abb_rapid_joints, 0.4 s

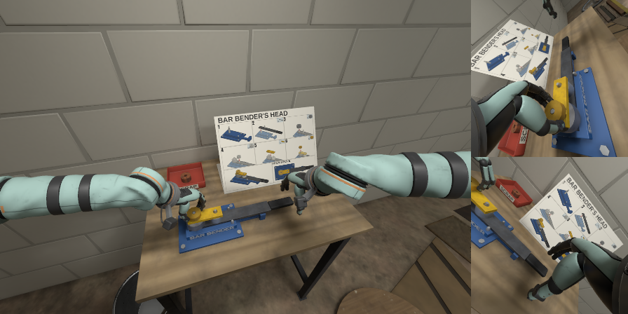R joints 97 74 -89 127 -141 67 -125, 482 -160 154, 0 0 -100, 97 25 0, 71, tips 13 -2 105, 18 81 106, 4 81 105. L joints 82 66 -81 119 74 -55 59, 481 122 92, -1 1 -100, -77 63 2, 36, tips 13 -16 104, 18 -64 105, 3 -64 105. Torso joints 231. Base. Camera 159 0 549, 79 -1 -61, -1 -100 0
T_ROB_R: MoveAbsJ [96.9,73.5,-89.4,126.6,-140.6,67.5,-125.4], vmax, fine, tool0;
T_ROB_R: g_MoveTo 70.7;
T_ROB_R: Set_thumb [12.9,-2.4,104.6];
T_ROB_R: Set_index [18.3,81.0,105.8];
T_ROB_R: Set_middle [3.8,80.7,105.4];
T_ROB_L: MoveAbsJ [81.5,66.0,-81.0,119.0,74.0,-55.1,58.6], vmax, fine, tool0;
T_ROB_L: g_MoveTo 35.6;
T_ROB_L: Set_thumb [13.4,-15.8,104.1];
T_ROB_L: Set_index [17.9,-64.4,105.0];
T_ROB_L: Set_middle [3.2,-63.6,104.8];
Set_torso [231.4];
Set_base [0.0,0.0,0.0];

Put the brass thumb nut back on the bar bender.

T_ROB_R: MoveAbsJ [97.1,73.6,-89.4,126.6,-140.5,67.6,-125.5], vmax, fine, tool0;
T_ROB_R: Set_thumb [12.6,-1.9,104.6];
T_ROB_R: Set_index [18.2,81.4,105.7];
T_ROB_R: Set_middle [3.9,81.6,105.3];
T_ROB_L: MoveAbsJ [78.1,62.9,-74.8,102.3,123.1,-56.3,-22.9], vmax, fine, tool0;
T_ROB_L: g_MoveTo 18.4;
T_ROB_L: Set_thumb [16.2,-47.2,93.1];
T_ROB_L: Set_index [17.2,-41.1,99.0];
T_ROB_L: Set_middle [3.7,-50.1,101.8];
Set_torso [230.6];
